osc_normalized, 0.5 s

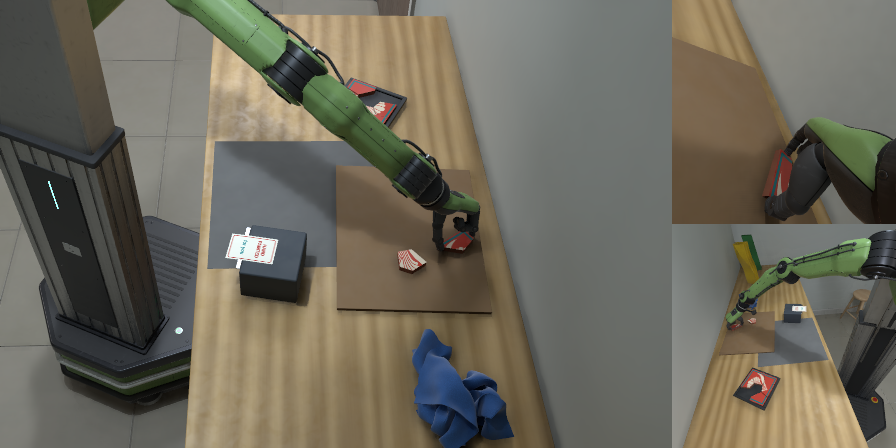R 52 -824 25, -20 -26 -94, 79 -62 0, 42, tips 15 8 124, 15 86 125, 6 44 68, -10 41 61. Base. Camera -972 -904 1231, 61 20 -77, 38 -92 6

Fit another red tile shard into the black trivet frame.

[-0.001, 0.003, 0.287, 0.000, 0.000, 0.000, 0.43, 0.000, 0.000, 0.000, 0.000, 0.000, 0.000, 0.000, 0.000, 0.000, 0.000, 0.000, 0.000, 0.000, 0.000, 0.000]
